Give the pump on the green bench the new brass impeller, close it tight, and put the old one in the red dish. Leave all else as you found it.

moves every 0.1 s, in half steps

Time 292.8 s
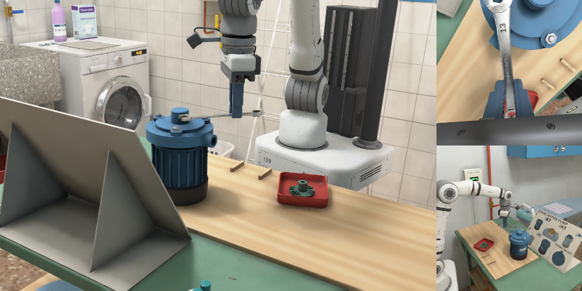C521 R510573486500600500481500598012e551492566

R502526501
R500508500500500500500
R500500500
hold
hold
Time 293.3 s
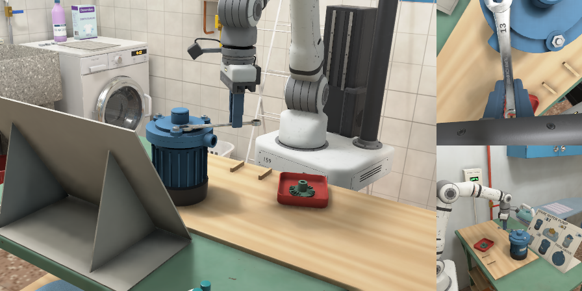C521 R510577486500600500480500598012e551492565

R494498498
R489498495
R486498493
R486500493
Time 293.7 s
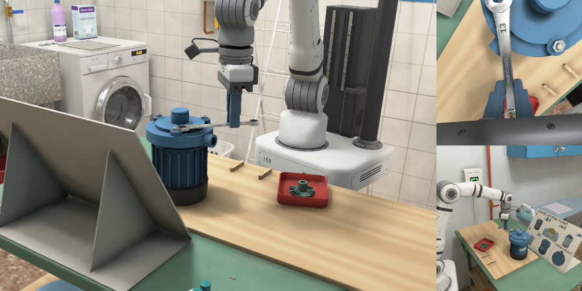C521 R509576485501600500480500598012e550492564

R483500493
R484500495
hold
hold
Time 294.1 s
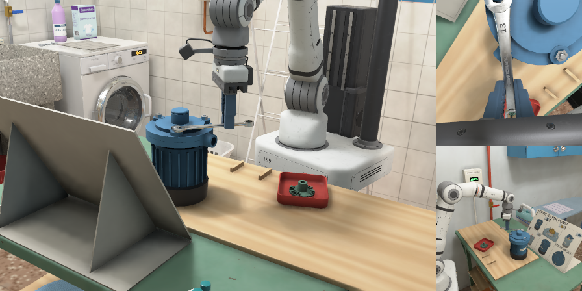C521 R506577484501600500479500598012e549493562

hold
R502498487499516502500
R503498473499530502500
R503500463502538501500
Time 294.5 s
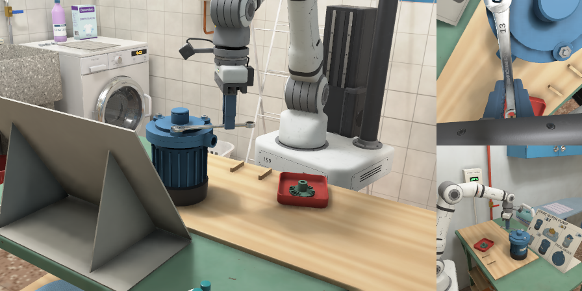C521 R506576481500600500489500599012e548494561

R501500462500540500500
R498500463498540499500
R495500463497540501500
R493500464499540502500
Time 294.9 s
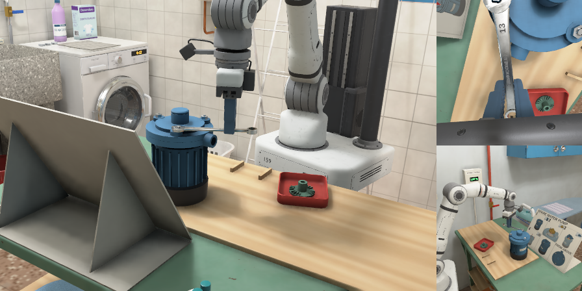C521 R506576474500600500515500599012e547497555

R489500462499540502500
R486500462499540502500
R484500463497540501500
R483500465497540501500
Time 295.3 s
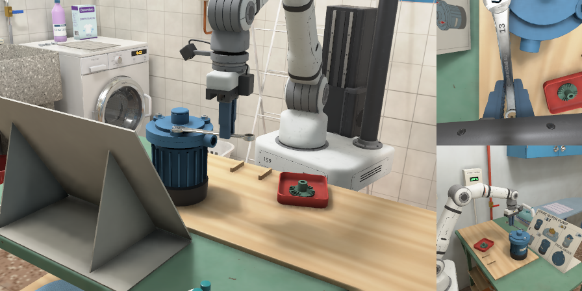C521 R505576468500600501538499593012e544501549

R480500465499540502500
R477500466499542502500
R474500466499542502500
R472500470497542501500
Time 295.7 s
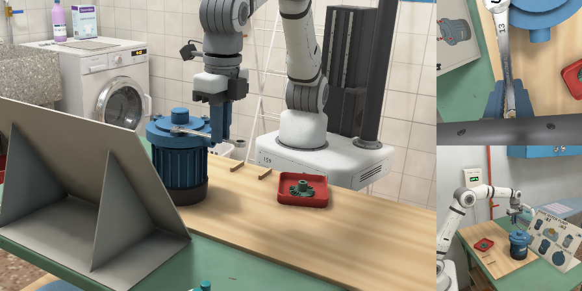C521 R501576461500600501563499577012e541505543

R471500471497540501500
R467500474499540502500
R468500476499540502500
R475500483499528502500
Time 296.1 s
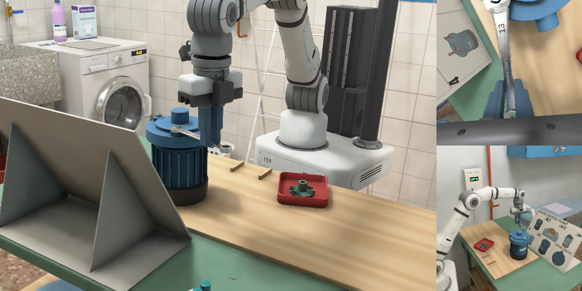C521 R496576456501600501581499559012e538510538

hold
hold
hold
R502500504499494502500
